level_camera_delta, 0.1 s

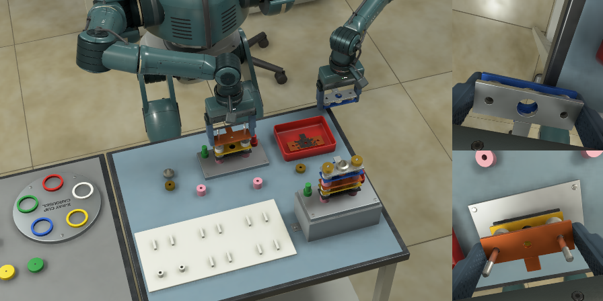R -30 1360 1290, 2 100 -5, -96 0 -28, 93. L 258 1430 1477, -1 100 0, -96 0 -28, 93. Base. Camera 1454, -2 74 67, 100 3 0

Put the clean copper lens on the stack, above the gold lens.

R500505500500500500494 L500499500500500500490 B500500500
